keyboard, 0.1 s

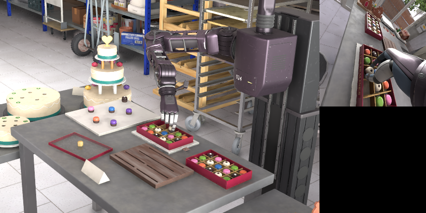R 69 790 1785, 0 100 1, 16 1 -99, 11, tips 13 21 104, 13 54 105, 5 37 59, -8 34 53, -18 34 48. Base. Camera 828, 1 37 93, 100 -3 0

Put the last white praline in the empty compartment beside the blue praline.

> x11
